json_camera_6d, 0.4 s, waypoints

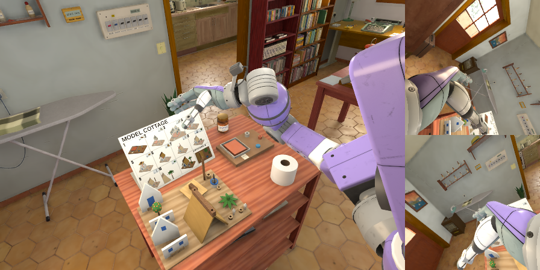R -63 -56 595, -80 61 0, -39 -51 77, 96, tips 15 -12 123, 21 106 124, 4 106 125, -13 107 122. L -73 220 262, -22 -54 81, 90 -44 -5, 96, tips 15 12 123, 21 -106 124, 4 -106 125, -13 -107 122. Base. Camera 1597, -7 -79 -61
{"right": {"position": [-0.063, -0.056, 0.595], "rotation": [-0.465, -0.611, -0.641, -0.388, -0.510, 0.768], "gripper": 0.096, "thumb": [0.015, -0.012, 0.123], "index": [0.021, 0.106, 0.124], "middle": [0.004, 0.106, 0.125], "ring": [-0.013, 0.107, 0.122]}, "left": {"position": [-0.073, 0.220, 0.262], "rotation": [-0.382, -0.718, -0.582, 0.897, -0.440, -0.045], "gripper": 0.096, "thumb": [0.015, 0.012, 0.123], "index": [0.021, -0.106, 0.124], "middle": [0.004, -0.106, 0.125], "ring": [-0.013, -0.107, 0.122]}, "base": [0.000, 0.000, 0.000]}

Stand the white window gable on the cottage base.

{"right": {"position": [-0.124, 0.083, 0.611], "rotation": [-0.745, -0.382, -0.547, -0.394, -0.410, 0.823], "gripper": 0.096, "thumb": [0.015, -0.012, 0.123], "index": [0.021, 0.106, 0.124], "middle": [0.004, 0.106, 0.125], "ring": [-0.013, 0.107, 0.122]}, "left": {"position": [-0.074, 0.220, 0.262], "rotation": [-0.382, -0.718, -0.582, 0.897, -0.440, -0.046], "gripper": 0.096, "thumb": [0.015, 0.012, 0.123], "index": [0.021, -0.106, 0.124], "middle": [0.004, -0.106, 0.125], "ring": [-0.013, -0.107, 0.122]}, "base": [0.000, 0.000, 0.000]}
